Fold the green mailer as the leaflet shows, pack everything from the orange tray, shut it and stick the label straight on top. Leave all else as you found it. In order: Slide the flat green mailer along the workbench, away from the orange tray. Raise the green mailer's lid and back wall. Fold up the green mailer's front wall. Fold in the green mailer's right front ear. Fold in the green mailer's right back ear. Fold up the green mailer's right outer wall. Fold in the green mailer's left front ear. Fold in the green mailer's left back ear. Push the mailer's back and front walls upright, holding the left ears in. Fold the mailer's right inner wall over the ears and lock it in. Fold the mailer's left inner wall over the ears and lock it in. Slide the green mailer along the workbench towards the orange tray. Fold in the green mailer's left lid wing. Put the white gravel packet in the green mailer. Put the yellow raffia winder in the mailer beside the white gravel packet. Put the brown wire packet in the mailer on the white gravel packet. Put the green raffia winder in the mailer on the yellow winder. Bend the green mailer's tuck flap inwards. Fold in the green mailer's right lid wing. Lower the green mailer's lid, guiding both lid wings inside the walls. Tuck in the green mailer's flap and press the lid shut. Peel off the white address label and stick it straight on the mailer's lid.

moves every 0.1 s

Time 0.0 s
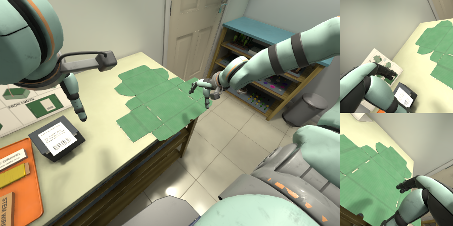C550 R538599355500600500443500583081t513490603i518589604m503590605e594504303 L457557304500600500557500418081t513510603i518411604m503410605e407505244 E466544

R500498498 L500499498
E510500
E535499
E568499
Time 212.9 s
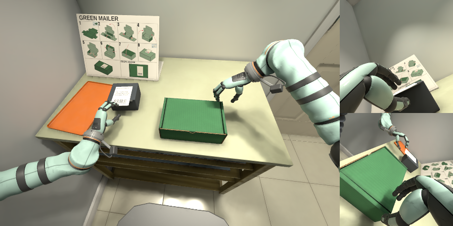C552 R551598343500600499402501520040t513513604i518565605m503565605e605578279 L447608337533550580513581443028t513481605i517440605m503440605e376584251 E507543

hold
L500498508
L500498516
L501498515
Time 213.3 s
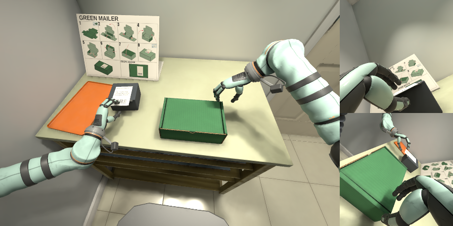C552 R551598343500600499402501520040t513513604i518565605m503565605e605578279 L447608342533550580513581443028t513481605i517440605m503440605e377584253 E507543

L500498512
L500498511
L500498510
L500498506
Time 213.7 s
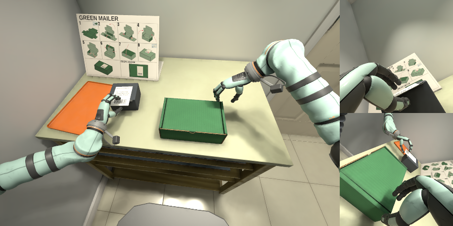C552 R551598343500600499402501520040t513513604i518565605m503565605e605578279 L447608347533550580513581443028t513481605i517440605m503440605e378585256 E507543

hold
hold
Lt500496500i500502500m500503500
Lt500494500i500504500m500505500
Lt500494500i500504500m500505500
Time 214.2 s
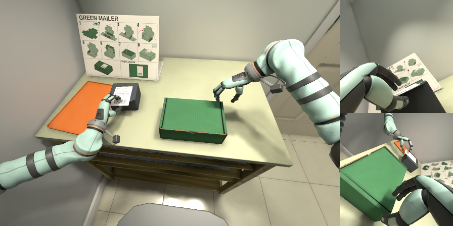C552 R551598343500600499402501520040t513513604i518565605m503565605e605578279 L447608347533550580513581443022t513477605i517443605m503443605e378585256 E507543

Lt500494500i500504500m500505500
Lt500495500i500504500m500505500
Lt500495500i500504500m500505500
Lt500495500i500504500m500505500
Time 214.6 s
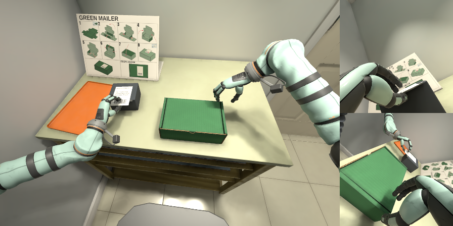C552 R551598343500600499402501520040t513513604i518565605m503565605e605578279 L447608347533550580513581443011t513472605i517447605m503449605e378585256 E507543

Lt500495500i500505500m500505500
Lt500495500m500505500
Lt500498500i500505500m500501500
Lt500500499i500505500
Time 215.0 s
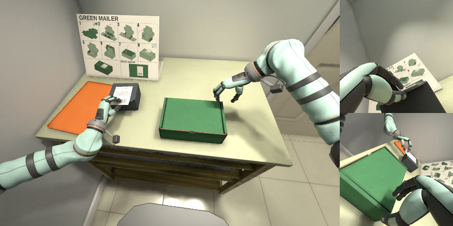C552 R551598343500600499402501520040t513513604i518565605m503565605e605578280 L447608347533550580513581443004t513469605i517452605m503451606e378585256 E507543

Li500505500
Li500505500
Lt500495499i500501499m500503499
Lt500490498i500503498m500504498
